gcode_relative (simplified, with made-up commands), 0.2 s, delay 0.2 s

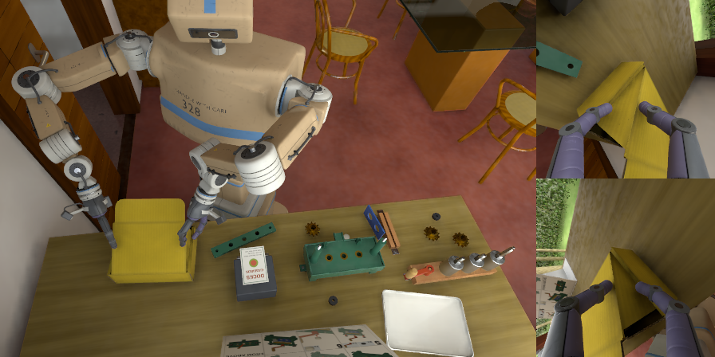R 495 -148 114, 43 47 -77, -34 -70 -62, 33, tips 0 -27 146, 0 22 145. L 399 59 116, 57 -14 -81, 79 -17 59, 38, tips 0 27 146, 0 -27 147. Base. Camera 703 392 1047, -54 -17 -82, -38 93 5

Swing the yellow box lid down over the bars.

T1 G91 G1 X-0.1 Y-2.6 Z-5.0 A-2.4 B-2.3 C4.4 S38.1
T2 G91 G1 X-2.0 Y0.8 Z-5.3 A3.1 B-0.5 C-4.7 S35.9
